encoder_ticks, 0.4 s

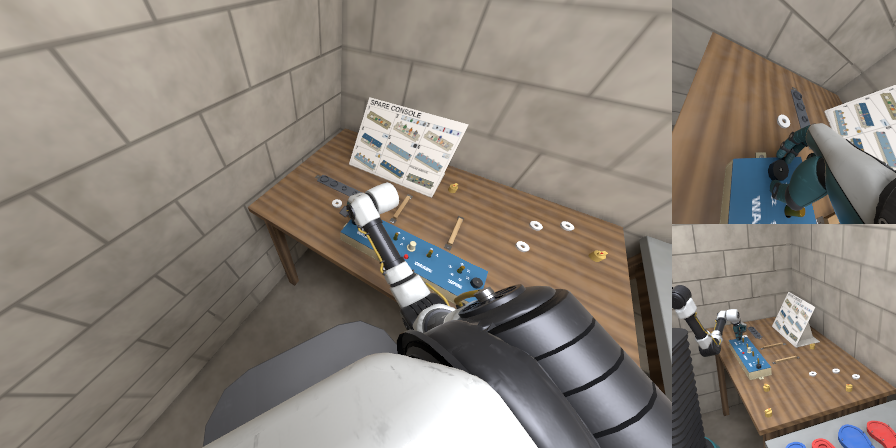R joints 10 15 101 12 -74 5, 492 -317 73, -1 -1 -100, 100 -3 -1, 31, tips 14 23 124, 24 70 126, 6 70 126, -10 40 64, -22 40 57. Torso joints 428. Base. Head -25 52. Camera 60 -36 704, 55 -26 -79, -42 -91 0
2156,2223,3197,2190,1211,2100,31,14,23,124,24,70,126,6,70,126,-10,40,64,-22,40,57,428,0,0,2048,1763,2641

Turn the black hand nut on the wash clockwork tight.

2251,2355,3073,2657,1115,1530,22,15,27,124,24,64,126,6,65,125,-10,40,66,-21,40,59,428,0,0,2048,1764,2640
